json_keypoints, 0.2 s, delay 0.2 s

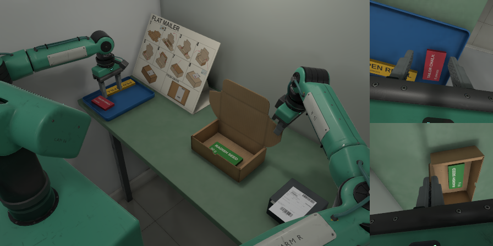R 718 -134 163, 2 26 -96, -100 9 0, 2. L 591 526 93, -1 -1 -100, -100 2 1, 63. Base. Camera -17 -411 826, 57 51 -65, 65 -76 -3
{"right": {"points": [715.2, -165.7, 278.8, 728.6, -135.0, 163.0, 706.9, -133.1, 163.1]}, "left": {"points": [591.6, 526.7, 212.5, 549.4, 526.2, 92.8, 632.4, 525.0, 92.3]}, "base": [0.0, 0.0, 0.000]}

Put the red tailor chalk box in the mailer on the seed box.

{"right": {"points": [715.1, -165.8, 278.7, 727.8, -135.0, 163.0, 707.7, -133.1, 163.0]}, "left": {"points": [576.2, 580.2, 179.2, 533.8, 579.1, 59.4, 616.9, 578.6, 58.9]}, "base": [0.0, -0.1, 0.000]}
